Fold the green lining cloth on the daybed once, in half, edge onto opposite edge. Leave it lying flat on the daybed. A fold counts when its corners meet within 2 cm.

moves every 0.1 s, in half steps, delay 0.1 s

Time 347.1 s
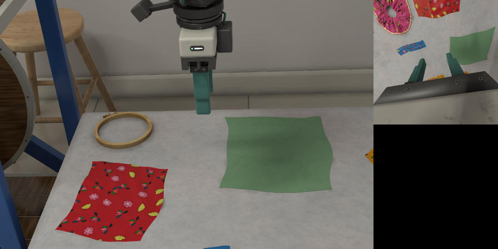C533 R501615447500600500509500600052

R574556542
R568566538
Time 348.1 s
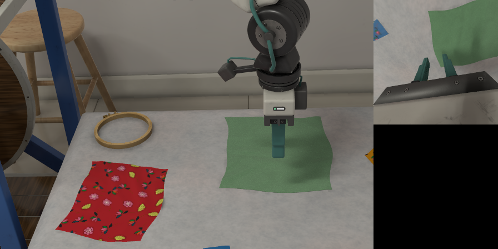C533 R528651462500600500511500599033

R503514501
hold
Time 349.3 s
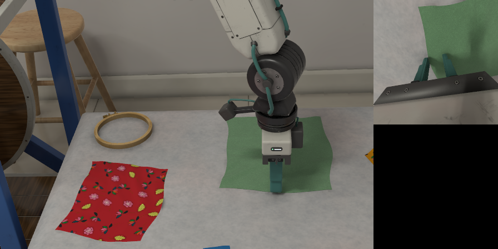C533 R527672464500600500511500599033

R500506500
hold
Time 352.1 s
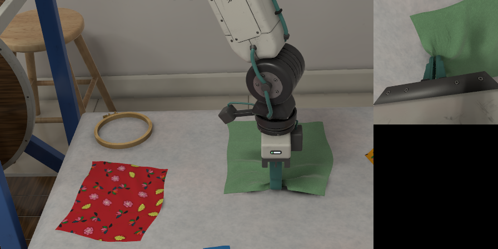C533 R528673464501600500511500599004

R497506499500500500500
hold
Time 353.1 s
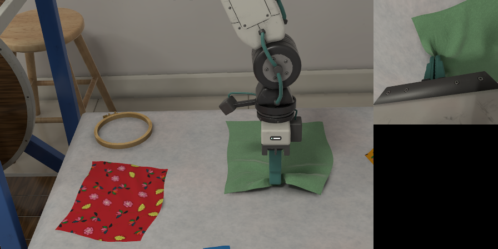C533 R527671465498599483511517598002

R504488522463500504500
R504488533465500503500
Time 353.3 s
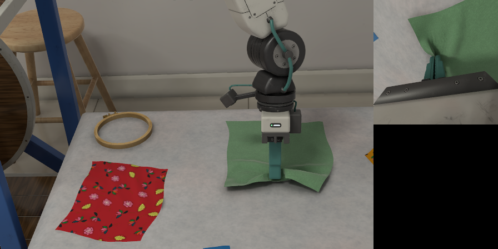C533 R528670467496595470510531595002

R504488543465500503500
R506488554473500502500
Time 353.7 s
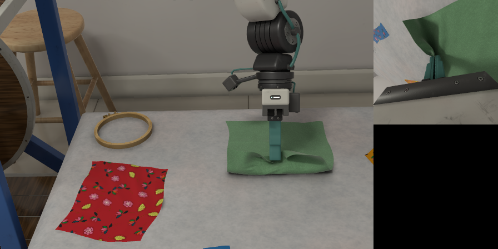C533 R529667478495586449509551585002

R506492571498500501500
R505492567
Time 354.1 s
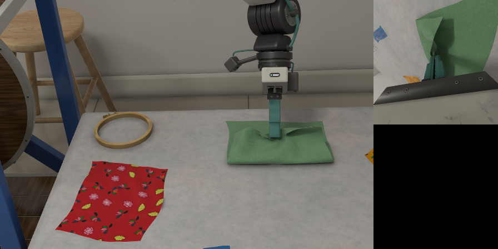C533 R530665493495585447509553584002

R504496543
R503498531
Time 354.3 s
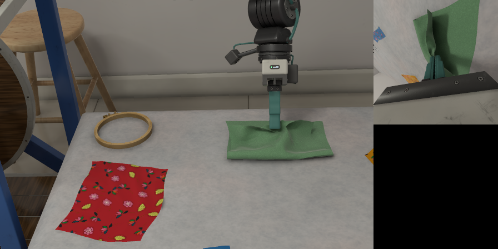C533 R531664498495585447509553584002

R503498518
R501500508
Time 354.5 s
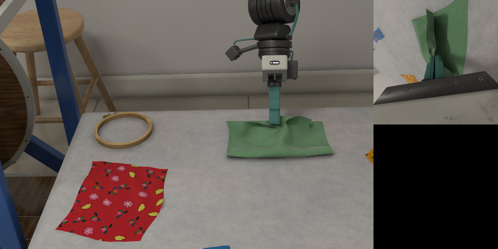C533 R531664501495585447509553584002

hold
hold
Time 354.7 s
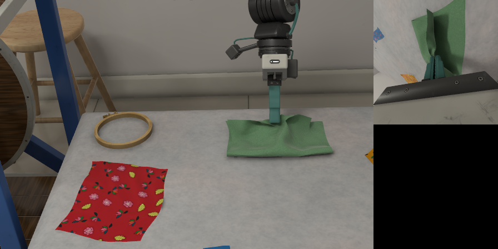C533 R531664502495585447509553584002

hold
R502500510504502500500
R504502520508502499500
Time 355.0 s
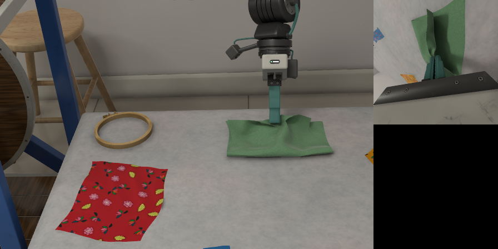C533 R531664502494585448509552585002

R505508528510502498500
R506512532513502499500
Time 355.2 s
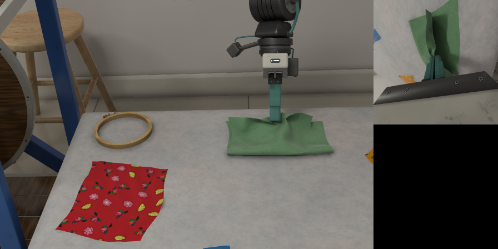C533 R532665504494586450510550586002

R505514530511500500500
R502512521508500499500
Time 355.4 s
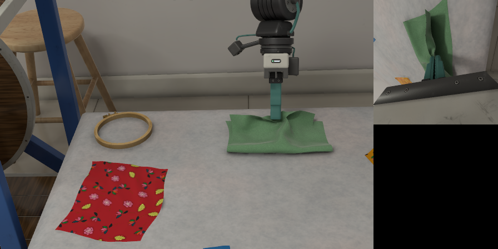C533 R533666508494589454511546588002

R501510513
R501506508502500499500
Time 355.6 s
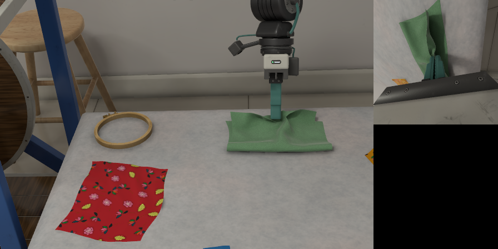C533 R533668510495590457511543590002

R501502504502500499500
R500500500
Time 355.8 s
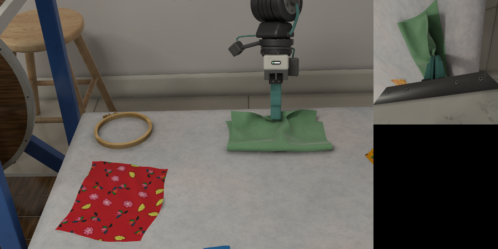C533 R533668511495590458511543590002

hold
hold
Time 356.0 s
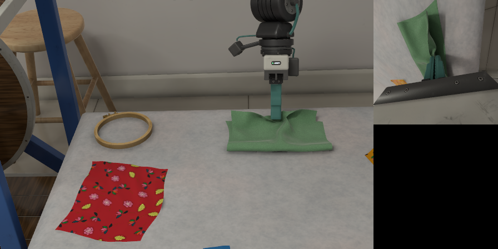C533 R533668511495591458511542590002

R500500500500500500538
hold
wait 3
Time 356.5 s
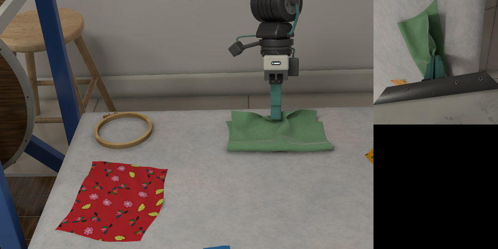C533 R533668511495591458511542590009

hold
hold
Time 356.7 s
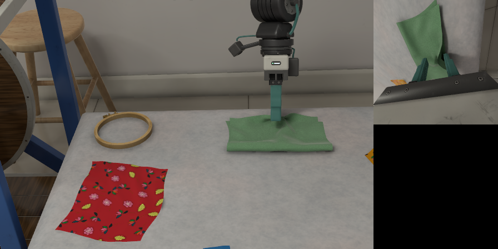C533 R533668511495591458511542590040

R501492502503500501500
R501478508508500499540
R497460514516500498500
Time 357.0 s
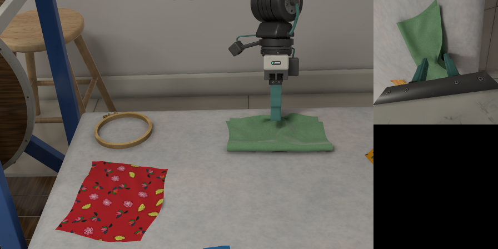C533 R533668511495591459511541590040

R494440522525500497500
R484426526531500497500
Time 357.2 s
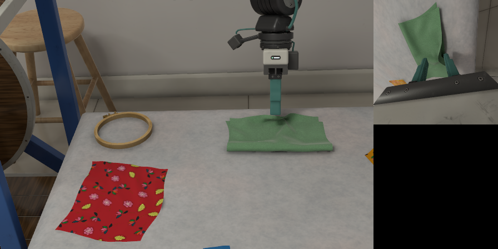C533 R533664513496593464511536593040

R473418525533500498500
R466422524533500498500
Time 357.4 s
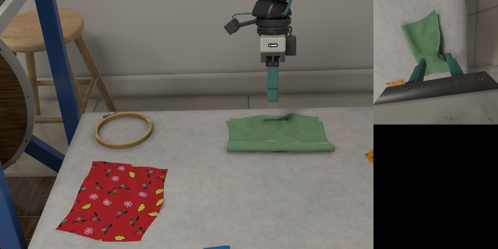C533 R532655516497597475512525596066

R466430522529500497500
R470446516523500498500
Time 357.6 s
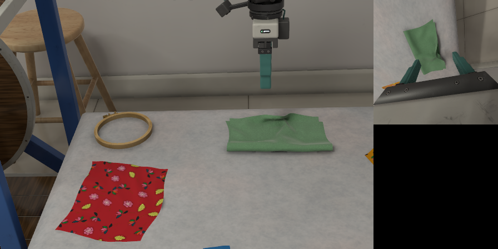C533 R528647519499599487512513598080

R480464510516500498500
R489482504
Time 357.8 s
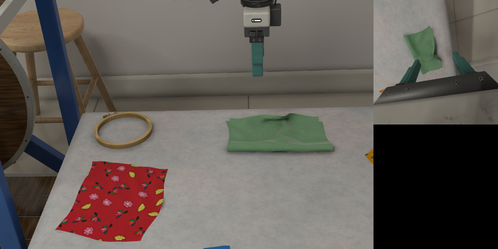C533 R525641520500600494512506599080

R496494501503500501500
hold
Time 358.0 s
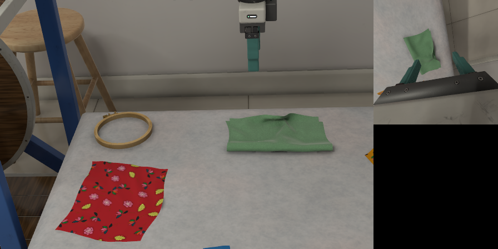C533 R523638521501600499512500599080

hold
hold
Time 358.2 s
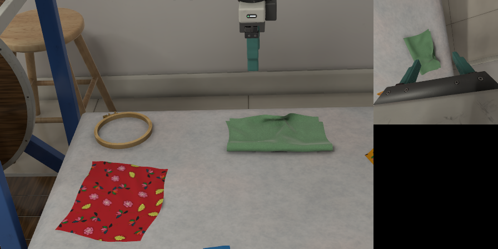C533 R523638521500600500512500599080

hold
hold
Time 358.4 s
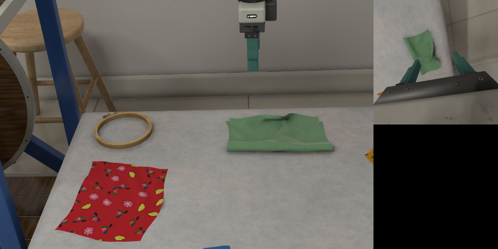C533 R523638521500600500512500599080

hold
hold
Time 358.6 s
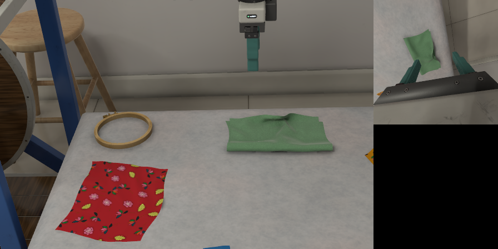C533 R523638521500600500512500599080

hold
hold
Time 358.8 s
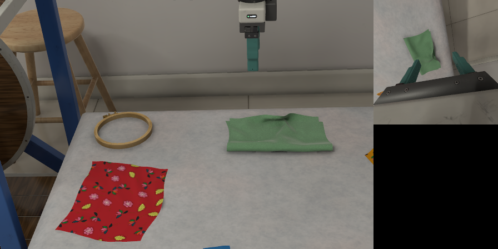C533 R523638521500600500512500599080

hold
hold
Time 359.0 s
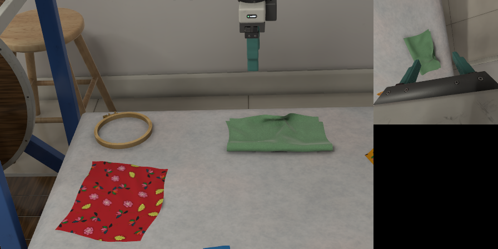C533 R523638521500600500512500599080

done
